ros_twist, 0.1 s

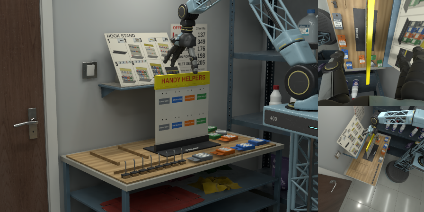R 123 -765 442, 1 -12 -99, 12 -99 12, 152, tips 0 -90 177, 30 116 164, 0 90 179, -30 116 164. Base. Camera 1481 1243 658, -51 -84 -17, -86 52 0

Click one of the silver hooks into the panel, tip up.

twist: {linear: {x: 0.002, y: 0.019, z: -0.003}, angular: {x: 0.00, y: 0.00, z: 0.00}}
gripper: {position: 0.152}
thumb: {thumb_x: 0.000, thumb_y: 0.018, thumb_z: 0.005}
index: {index_x: 0.000, index_y: 0.011, index_z: -0.011}
middle: {middle_x: 0.000, middle_y: -0.012, middle_z: -0.012}
ring: {ring_x: 0.000, ring_y: 0.000, ring_z: 0.000}
cmd_vel: {linear: {x: 0.000, y: 0.000}, angular: {z: 0.00}}
